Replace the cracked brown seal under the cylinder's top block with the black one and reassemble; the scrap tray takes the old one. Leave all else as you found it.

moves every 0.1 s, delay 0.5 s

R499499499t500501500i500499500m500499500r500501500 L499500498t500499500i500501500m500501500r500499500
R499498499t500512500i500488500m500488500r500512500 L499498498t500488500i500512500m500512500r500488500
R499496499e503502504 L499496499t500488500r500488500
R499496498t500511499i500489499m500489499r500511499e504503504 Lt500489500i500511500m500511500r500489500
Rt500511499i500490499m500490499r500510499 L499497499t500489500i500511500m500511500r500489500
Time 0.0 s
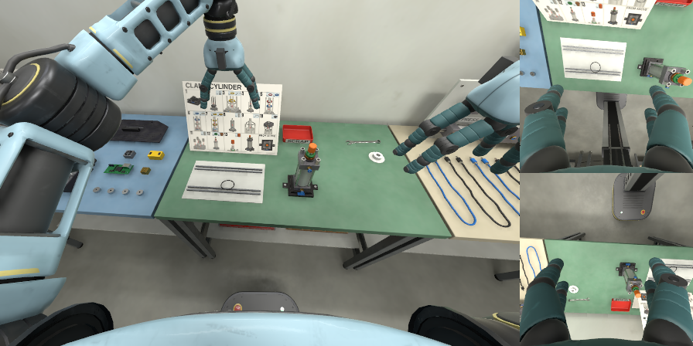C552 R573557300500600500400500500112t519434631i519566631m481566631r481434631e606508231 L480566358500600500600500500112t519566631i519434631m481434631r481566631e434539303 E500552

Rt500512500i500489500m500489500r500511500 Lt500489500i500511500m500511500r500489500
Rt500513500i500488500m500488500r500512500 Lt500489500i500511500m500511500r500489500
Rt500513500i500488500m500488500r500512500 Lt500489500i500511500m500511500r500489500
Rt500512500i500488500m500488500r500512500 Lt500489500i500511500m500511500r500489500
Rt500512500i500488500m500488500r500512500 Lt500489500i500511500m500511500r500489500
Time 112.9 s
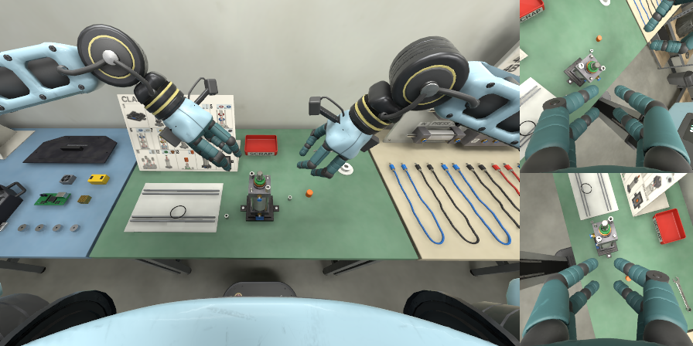C554 R527583315459591511526500597020t519481631i519518631m481518631r481482631e616550275 L483577312560580490562446443020t518518631i519482631m481482631r481518631e387538276 E500554

L479472561412466461500e492523491
L471489553414475464500e491520488
Re499503502 L469502546416481466500e492515488
L474518552413479470500
L484536557410474477500
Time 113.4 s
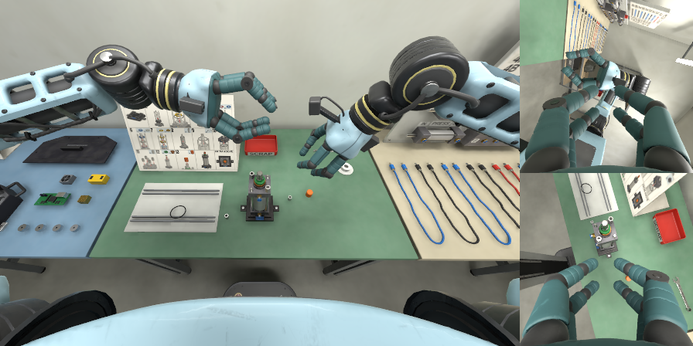C554 R527583315459591511526500597020t519481631i519518631m481518631r481482631e616550275 L501549318599514496515410541020t518518631i519482631m481482631r481518631e384547276 E500554

L492553553411471486500
L493563539414470494500
L488566520417469498500e516496522
L480562500420468499500
L474555482423468500500
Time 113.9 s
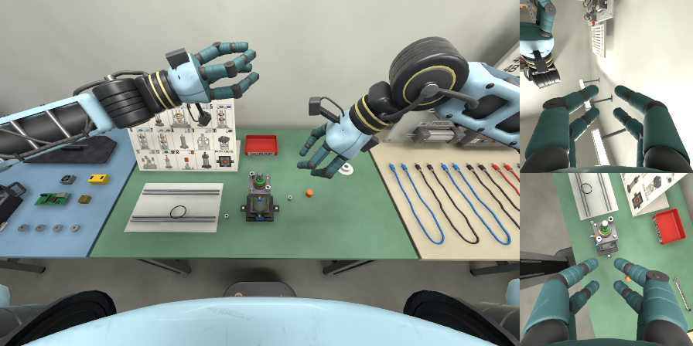C554 R527583315459591511526500597020t519481631i519518631m481518631r481482631e616550275 L491543342590486540462514591020t518518631i519482631m481482631r481518631e381554272 E500554

L472545468428469501500
L474533458434472503500e509498510
L476522453441476505500e507500508
L480512452448481506500e507502508
L482504454455485507500
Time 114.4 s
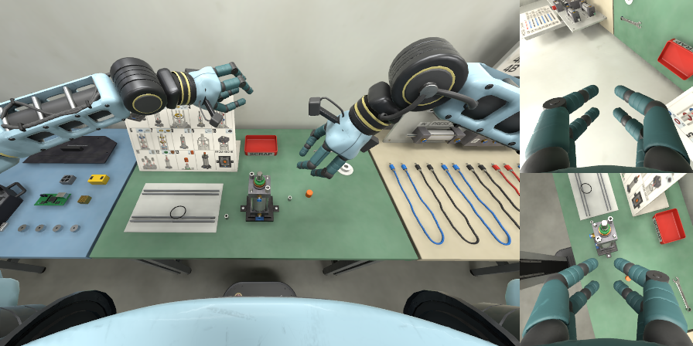C554 R527583315459591511526500597020t519481631i519518631m481518631r481482631e616551275 L486569358567543560448585498020t518518631i519482631m481482631r481518631e386553280 E500554

L485499459463489507500
L488496467471492506500
L491495475479495505500
L494496484487497503500
hold
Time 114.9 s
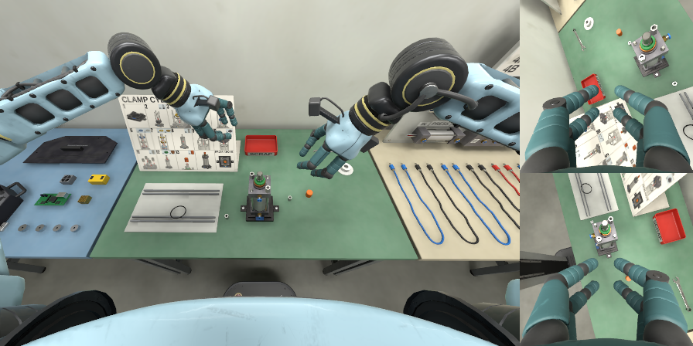C554 R527583315459591511526500597020t519481631i519518631m481518631r481482631e616551275 L475584342549585521465541416020t518518631i519482631m481482631r481518631e389552283 E500554

hold
hold
hold
R486514491501510500500t500501500m500499500r500501500 L514514506499510500500t500499500
R473529483501520501500 L527528514499520499500
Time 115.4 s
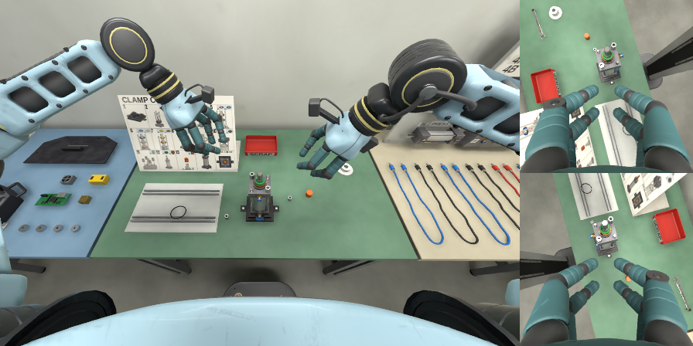C554 R527583315459591511526500597020t519481631i519518631m481518631r481482631e616551275 L470584328542590491474503403020t518518631i519482631m481482631r481518631e391552284 E500554

R463541479501527501500 L538541518499527499500
R460544481501529502500 L541546517499530499500
R461546492502530503500 L539548504500530499500
R464544503502528503500 L535546492500529498500
R475532506502520502500 L523534487501520498500
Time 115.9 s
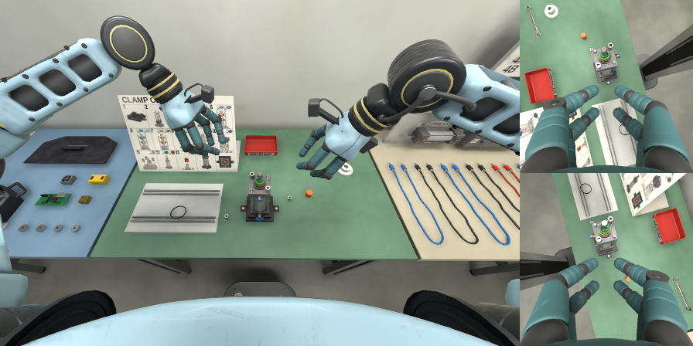C554 R526584315459591512528500596020t519482631i519518631m481518631r481482631e616551276 L470584328541590488472500404020t518518631i519482631m481482631r481518631e392552286 E500554

R486517504 L512518490501511499500
R494506500501505501500
hold
R500500499
hold
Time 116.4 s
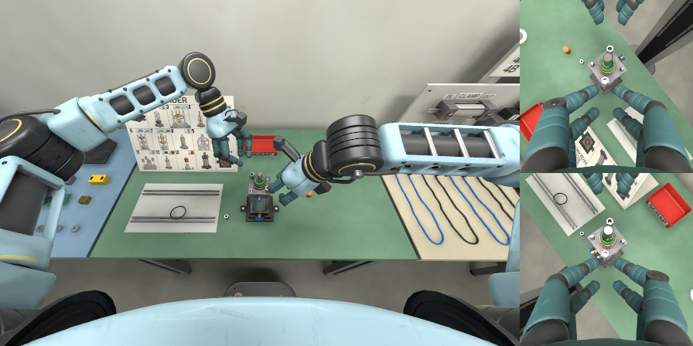C555 R511602310466590528563500577019t519482631i519518631m481518631r481482631e605555287 L486602332534589470436498423019t518518631i519482631m481482631r481518631e409560298 E500554

hold
hold
hold
R497505498500516500500 L504505501500516500500
R494511497500532500500 L507511503500532500500
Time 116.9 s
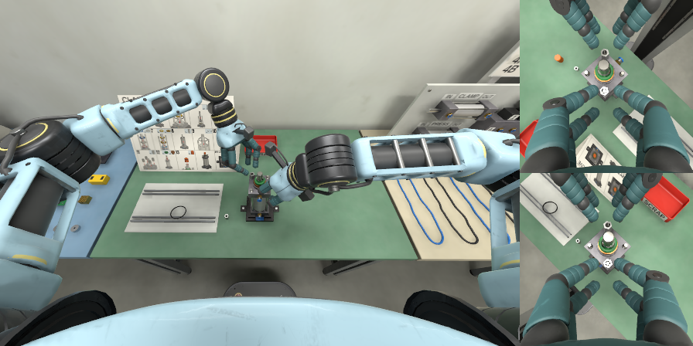C554 R507607312468589532571500571019t519482631i519518631m481518631r481482631e601557291 L489607330531589468429499429019t518518631i519482631m481482631r481518631e412562299 E500554

R492515496500544500500 L510516504499545500500
R492515497501546500500i500499500e453509527 L511517504499546500500i500501500m500501500r500499500
R494514497501534500500e463507519 L508516502500534500500e539500508
R497512497 L504513500e522501504
L501508498501507500500
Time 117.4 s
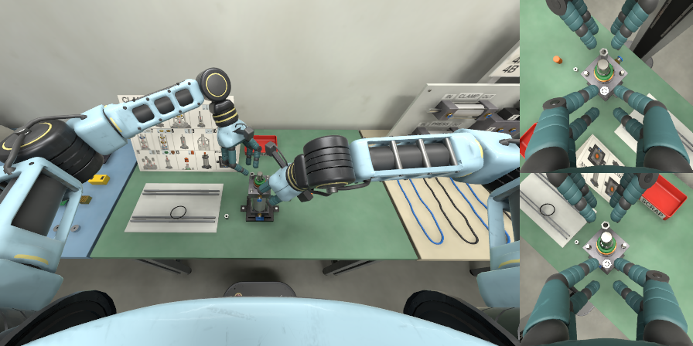C554 R507608312471589534576500564019t519482631i519518631m481518631r481482631e601557292 L489608331529589465424500436019t518518631i519482631m481482631r481518631e413562300 E500554

R499504498
hold
hold
R500500499
hold
